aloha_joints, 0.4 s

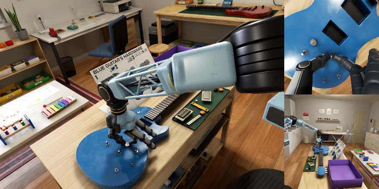R joints -88 70 -61 88 66 63 144, 519 595 72, 1 0 -100, -67 -74 0, 12, tips 0 -18 175, 30 116 164, 0 17 177, -30 115 165. Torso joints 563. Camera -12 812 698, 70 -43 -57, -59 -80 -12
[-1.541, 1.215, -1.064, 1.536, 1.148, 1.106, 2.506, 0.08, 0.000, -0.018, 0.175, 0.030, 0.116, 0.164, 0.000, 0.017, 0.177, -0.030, 0.115, 0.165, 0.563]

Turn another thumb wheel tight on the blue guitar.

[-1.404, 1.046, -0.775, 1.539, 0.859, 0.919, 1.953, 0.10, 0.000, -0.020, 0.175, 0.030, 0.123, 0.159, 0.000, 0.017, 0.177, -0.030, 0.122, 0.159, 0.563]
